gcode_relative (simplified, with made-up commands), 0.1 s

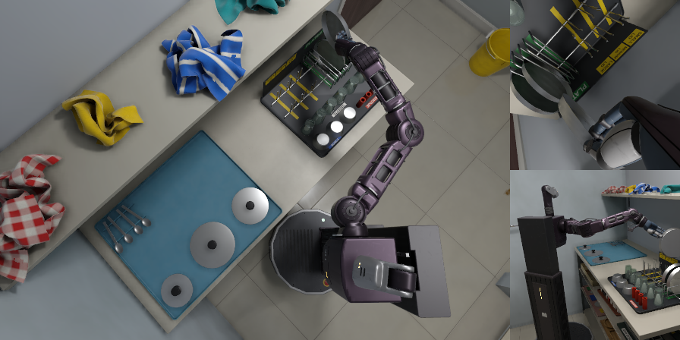R 6 -796 333, -39 -88 -28, 79 -16 -60, 0, tips 15 38 102, 18 46 106, 3 45 105, -10 47 103, -23 51 91. Base. Camera 360 -102 1290, -1 -21 -98, -100 1 0

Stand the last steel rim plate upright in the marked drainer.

G4 P0
